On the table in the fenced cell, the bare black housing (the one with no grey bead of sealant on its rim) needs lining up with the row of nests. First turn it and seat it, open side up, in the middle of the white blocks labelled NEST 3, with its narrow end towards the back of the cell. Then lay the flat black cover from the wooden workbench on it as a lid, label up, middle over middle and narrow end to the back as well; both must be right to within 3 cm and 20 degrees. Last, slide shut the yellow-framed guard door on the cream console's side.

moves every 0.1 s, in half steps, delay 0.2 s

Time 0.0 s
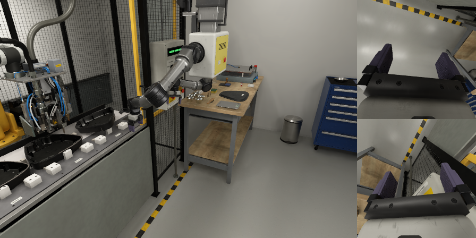C524 R490658681494599487404491473094e561631729 L429664583495599512538491592094e475586517

hold
B500502498
B500506491
B500513482
B499520472
B498527464
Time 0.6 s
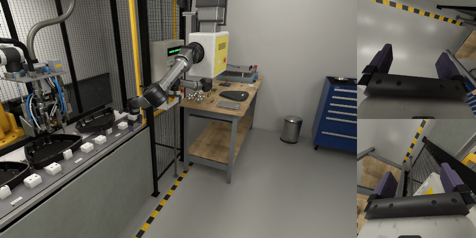C524 R491658680494599487403491476094e562631727 L426665585495599513541490591094e470586516

B498533456
B496540448
B494546441
B491551435
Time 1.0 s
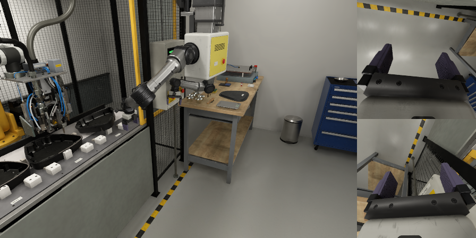C524 R491658675492599488401490490094e568631713 L413664589497599513554491584094e450586515

B488555429
B484558424
B479561421
B475563419
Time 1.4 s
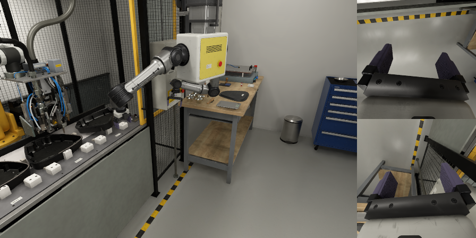C524 R493658663489599490401490511094e576631686 L399664596500599513570491570094e420586517

B471563417
B466561416
B463558417
B461554419
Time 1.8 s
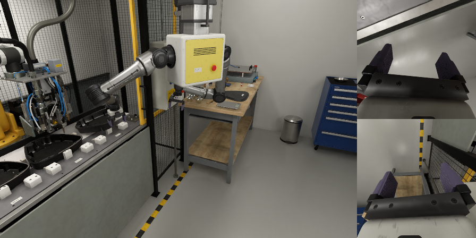C524 R497658647487599493406490532094e583631647 L391664602503599513584491554094e391586521

B459550421
B458544424
B459539429
B461534434
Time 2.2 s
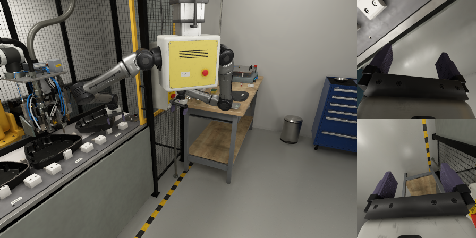C524 R504658624486599496418491556094e586631607 L390665608506599512595491530094e370586529

B464528440
B468522448
B472517456
B477513464
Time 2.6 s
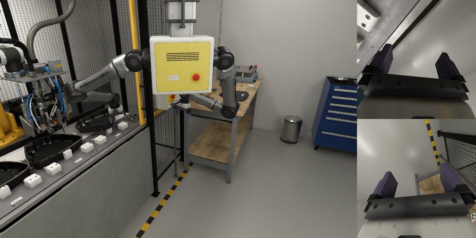C524 R509658607486599499428491569094e586631574 L394665611508599511599491514094e360586537

B483510472
B488506481
B494503490
hold
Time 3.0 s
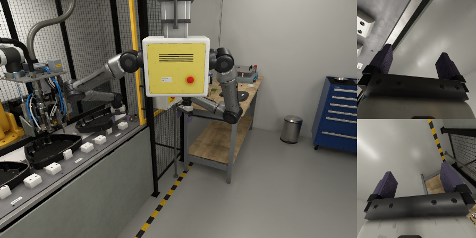C524 R511658600486599500434490574094e586631559 L397664612509599510599491506094e357586541

hold
hold
hold
hold
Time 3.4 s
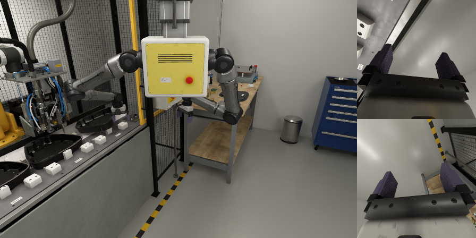C524 R512658600486599500434491574094e586631558 L397664612509599510599490506094e357586542

hold
hold
hold
L499500504502498501500
L494500515506496502500
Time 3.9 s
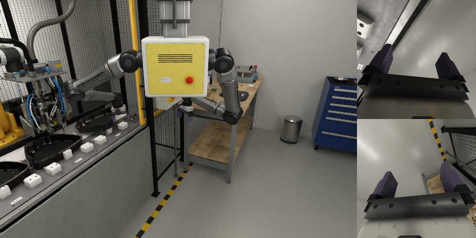C524 R511658600486599500434491574094e586631558 L397664612509599510599490506094e357586542

L488498527511492504500
L482494542518488504500e500498511
L476492555523484506500e499496515
L471488568530482507500e501498515
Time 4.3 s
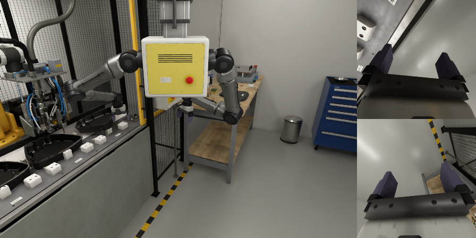C524 R511658600486599500434491574094e586631558 L395664616506598516599492510094e357586543

L469482578534480506500e502500518
L468474588539478504500e503498520
L466464598546480502500e503498522
L467454603549482501500e504498525
